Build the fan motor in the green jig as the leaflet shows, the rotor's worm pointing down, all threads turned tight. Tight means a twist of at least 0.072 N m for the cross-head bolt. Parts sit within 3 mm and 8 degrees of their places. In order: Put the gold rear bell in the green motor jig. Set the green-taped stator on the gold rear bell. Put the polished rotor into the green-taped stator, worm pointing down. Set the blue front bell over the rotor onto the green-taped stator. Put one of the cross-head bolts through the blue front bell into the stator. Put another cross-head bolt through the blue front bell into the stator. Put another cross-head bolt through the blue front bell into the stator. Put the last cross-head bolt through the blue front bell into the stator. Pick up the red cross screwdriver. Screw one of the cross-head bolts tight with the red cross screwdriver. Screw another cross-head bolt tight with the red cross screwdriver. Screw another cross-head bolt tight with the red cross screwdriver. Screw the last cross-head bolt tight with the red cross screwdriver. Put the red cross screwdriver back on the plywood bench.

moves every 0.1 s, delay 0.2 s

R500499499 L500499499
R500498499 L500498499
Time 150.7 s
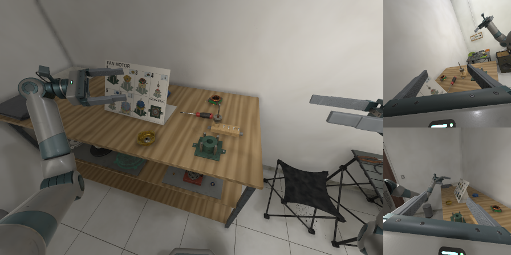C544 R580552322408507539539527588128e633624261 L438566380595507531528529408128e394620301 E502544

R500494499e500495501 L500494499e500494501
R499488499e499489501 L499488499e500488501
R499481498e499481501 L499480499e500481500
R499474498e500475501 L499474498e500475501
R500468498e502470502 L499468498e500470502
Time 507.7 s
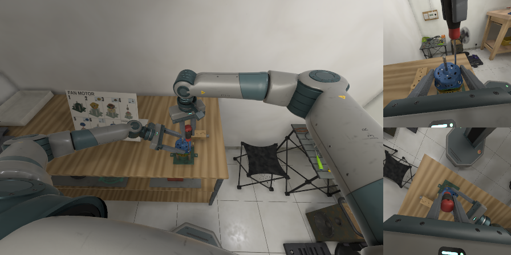C551 R496637343500600500403500475031e577560316 L492670351588547498497500400083e372605303 E516551

R501502499500581500500
R501502499500577500500
R501502499500563500500
R501502499500548500500
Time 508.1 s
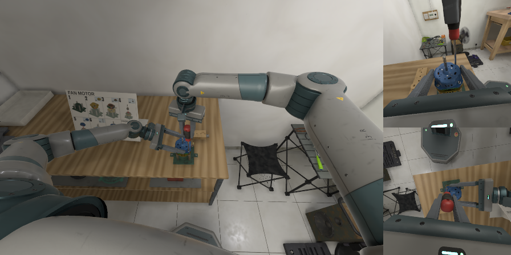C551 R496637344500600500409500541031e576561316 L492670351588547498497500400083e372605303 E516551

R501502498500537500500
R501502498500531500500
R501502498500529500500
R501502498500528500500
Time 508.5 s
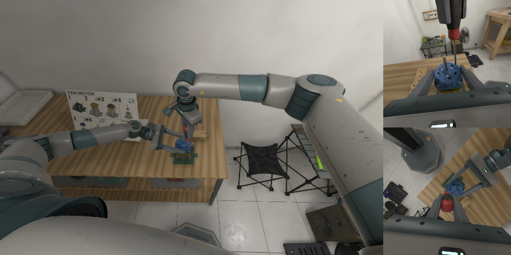C551 R496637344500600500450500587031e577562316 L492670351588547498497500400083e372605303 E516551

R502502498500528500500
R502502498500528500500
R502502499500528500500
R501501499500528500500
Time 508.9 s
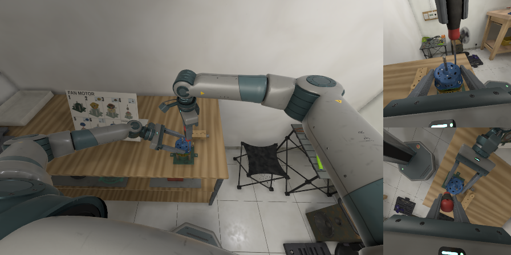C551 R496637344500600500477500597031e577563316 L492670351588547498497500400083e372605303 E516551

R501501499500528500500e499509499
R501501498500529500500
R502502499500539500500
R502502499500554500500
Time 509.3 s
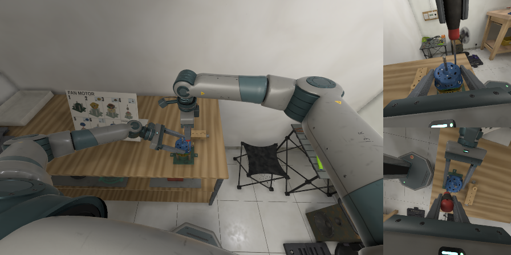C551 R496637344500600500505500600031e577564316 L492670351588547498497500400083e372605303 E516551

R502502499500568500500
R502502498500577500500
R502502498500580500500
R502502498500581500500
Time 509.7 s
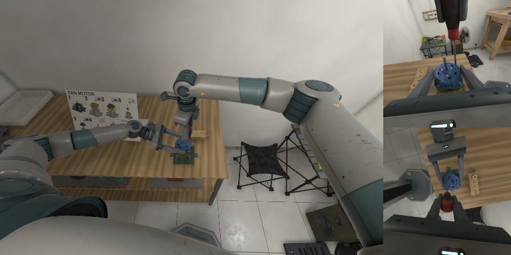C551 R496637344500600500547500588031e577566316 L492670351588547498497500400083e372605303 E516551

R502502498499582500500
R502502498499582500500
R502502498500582500500
R501502497500582500500
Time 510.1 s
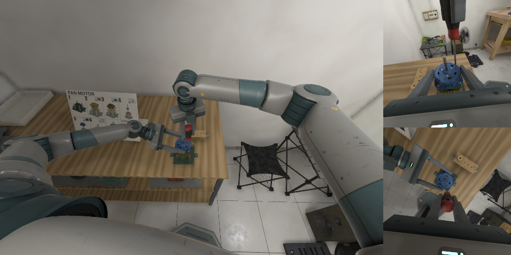C551 R497637344500600500597500525031e577569315 L492670351588547498497500400083e372605303 E516551

R501502497500582500500
R501502497500582500500
R501502497500577500500
R501502498500557501500
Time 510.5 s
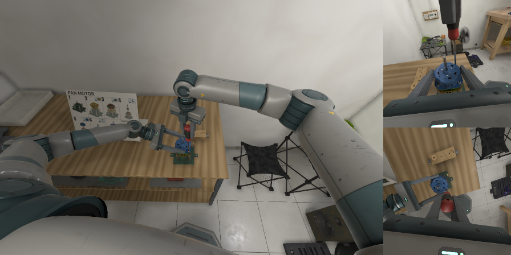C551 R497638344500600500577500436031e577573315 L492670351588547498497500400083e371605303 E516551

hold
hold
hold
hold
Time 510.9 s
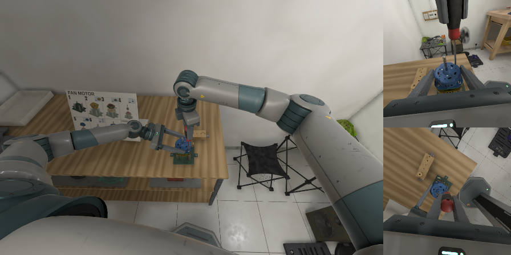C551 R497638344500600500530500405031e577576314 L492670351588547498497500400083e372605303 E516551

hold
R500498498500502500500
R500495498500500500500
R500494499500480500500e500480504
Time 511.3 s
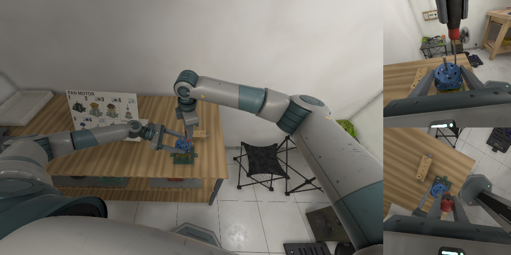C551 R497638344500600500527500404031e577576314 L492670352588547498497500400083e371605303 E516551

R501494499499456500500e500475505
R501495499499435500500
R501497499500425500500
R500498499500421501500
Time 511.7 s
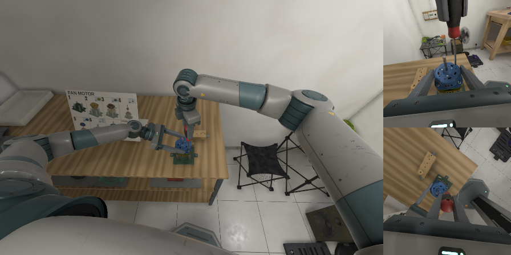C551 R497637343500600500549500413031e577572315 L492670351588547497497500400083e371605303 E516551

R501499499500419501500
R501499499500419501500
R500499499500419500500
R500499499500419500500
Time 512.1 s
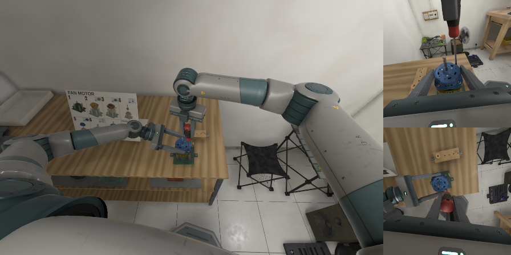C551 R497636343500600500597500475031e577567315 L492670351588547497497500400083e372605303 E516551

R499498499500418500500
R500499499500418500500
R500499499500418501500
R501499498500419501500
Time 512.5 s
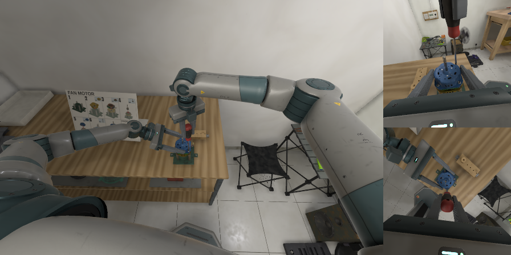C551 R496636344500600500583500556031e577565316 L492670351588547497497500400083e371605303 E516551

R500498498500419501500
R500498498500419500500
R500499498500418500500
R501499497500423500500
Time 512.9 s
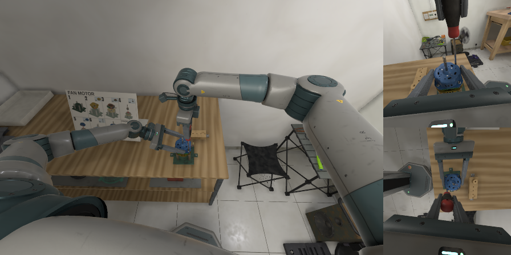C551 R496636344500600500502500600031e577562316 L492670351588547497497500400083e371605303 E516551

R501499498500437500500
R501498498500452500500
R501499498500464500500
R501499498500470500500
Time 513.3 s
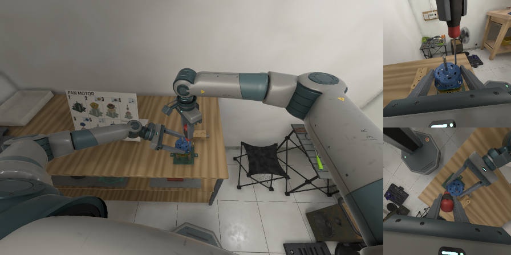C551 R496636343500600500436500577031e577560316 L492670351588547497497500400083e372605303 E516551

R501499498500472500500
R501499498500473500500
R501499498500473500500
R501499498500473500500
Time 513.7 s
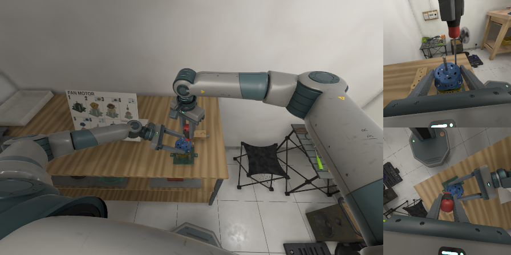C551 R496636343500600500417500556031e577560316 L492670351588547498497500400083e371605303 E516551

R501499498500473500500
R501498499500473500500
R501499499500473500500
R501499499500473500500
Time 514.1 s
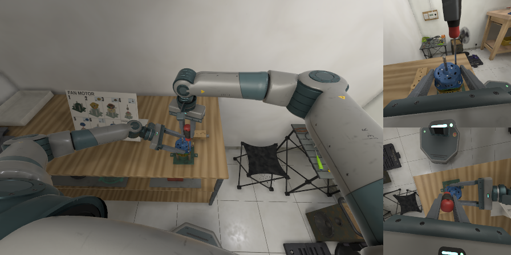C551 R496636343500600500404500528031e577559316 L492670351588547498497500400083e371605303 E516551

R501499498500463500500
R501499498500448501500
R501500498500446501500
R502504498500460500500
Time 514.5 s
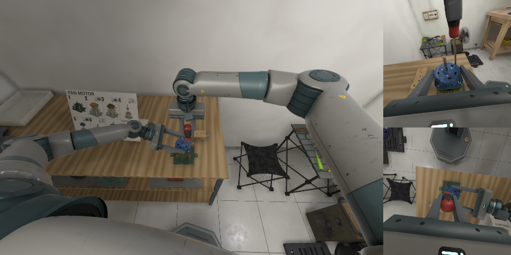C551 R496636343500600500400500499031e577559316 L492670351588547498497500400083e371605303 E516551

R501506498501491500500
R501505499501526500500
R500502498500554500500
R500502499500570500500
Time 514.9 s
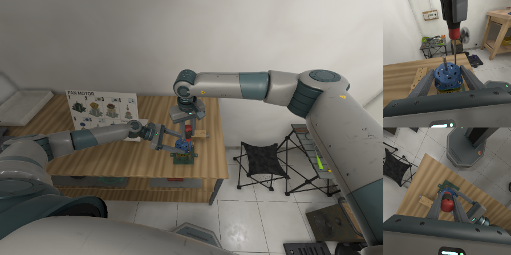C551 R496637343500600500405500468031e577559316 L492670351588547498497500400083e371605303 E516551

R500502499500577500500
R501502499500580500500
R501502499500577500500
R501502499500563500500
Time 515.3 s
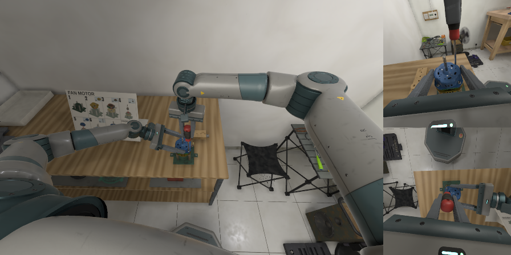C551 R496638343500600500408500540031e576561316 L492670351588547498497500400083e372605303 E516551

R501501499500548500500
R501501499500537500500
R501501499500531500500
R502502499500529500500
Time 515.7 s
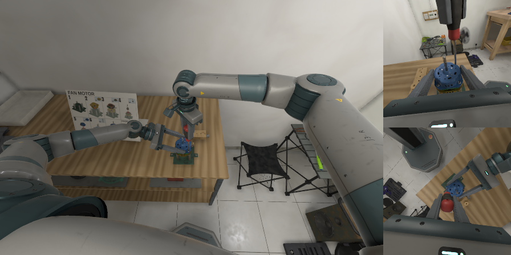C551 R496638344500600500445500584031e576562316 L492670351588547498497500400083e372605303 E516551

R502502498500528500500
R502501498500528500500
R501501498500528500500
R501501499500528500500
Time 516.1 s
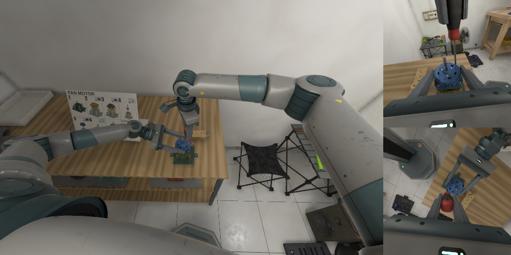C551 R496638344500600500469500595031e577562316 L492670351588547498497500400083e372605303 E516551

R501501499500528500500
R501501499500528500500
R501501498500529500500
R502501498500541500500
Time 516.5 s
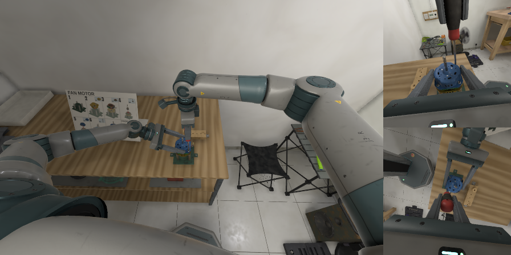C551 R496638344500600500497500600031e577563316 L492670351588547498497500400083e372605303 E516551

R502502498500556500500
R502502499500569500500
R502502499500576500500
R502502498499580500500
